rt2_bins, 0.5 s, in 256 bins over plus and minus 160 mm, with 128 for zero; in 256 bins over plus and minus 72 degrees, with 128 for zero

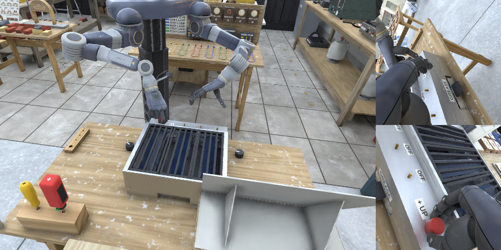R 455 -241 120, 0 0 -100, 100 -5 0, 20, tips 15 29 124, 24 64 126, 7 65 126, -10 43 56, -22 42 51. L 514 -23 160, 26 -22 -94, 65 76 0, 96, tips 15 31 112, 21 -124 112, 4 -125 114, -12 -125 109, -29 -120 89. Base. Camera 1248 -620 761, -66 44 -61, 53 85 4

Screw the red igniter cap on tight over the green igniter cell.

0 129 129 127 128 128 24 241 130 128 129 128 128 128 128 128 128 128 128 128 128 128 128 128 129 128 128 128 128 0 128 128 128 128 128 128 128 128 128 128 128 128 128 128 128 128 128 128
